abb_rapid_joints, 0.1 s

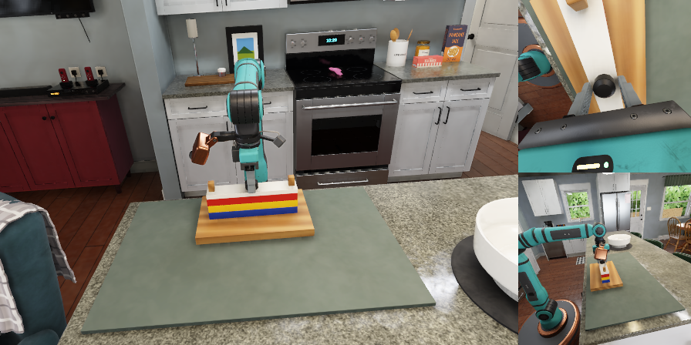R joints -15 -6 96 0 90 89, 575 142 134, -1 1 -100, 96 29 0, 48. Base. Camera 1345 391 610, -84 -25 -48, -25 97 -5
MoveAbsJ [-15.3,-5.9,96.1,0.4,90.0,88.7], vmax, fine, tool0;
g_MoveTo 47.8;
Set_base [0.0,0.0,0.0];

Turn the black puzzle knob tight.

MoveAbsJ [-15.4,-6.0,96.2,0.0,89.7,49.4], vmax, fine, tool0;
Set_base [-0.1,-0.1,0.0];
